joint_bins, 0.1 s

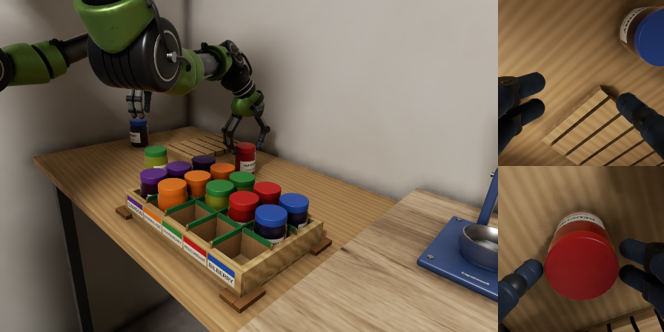R joints -27 24 67 -31 -65 -126, 620 -2 85, 0 0 -100, -94 34 0, 60, tips 0 -39 145, 12 38 147, -12 38 146. L joints 7 -2 111 -21 -75 -148, 492 311 141, 0 0 -100, 77 64 0, 56, tips 0 37 146, 12 -36 147, -12 -36 147. Torso joints 785. Base. Camera -4 -600 380, 68 63 -38, 70 -72 5

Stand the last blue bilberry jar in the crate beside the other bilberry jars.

128 128 128 128 128 128 89 128 124 127 128 132 127 128 132 128 139 130 123 138 137 121 113 128 128 128 128 128 128 128 128 128 128 128 128 128
